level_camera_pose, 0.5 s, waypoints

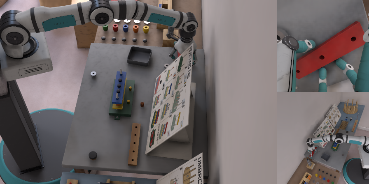R 222 1331 1248, 0 100 0, 100 0 -2, 61, tips 0 -38 146, 113 -37 129, 22 31 146, -23 31 147, -110 -36 132. Base. Camera 1346, 0 79 62, 100 0 0
R556833562500600500600500498061t500500500i500500500m500500500r500500500l500500500 B500500500

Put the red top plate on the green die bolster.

R556833562500600500600500498046t500505501m495493500r505494500l496499496
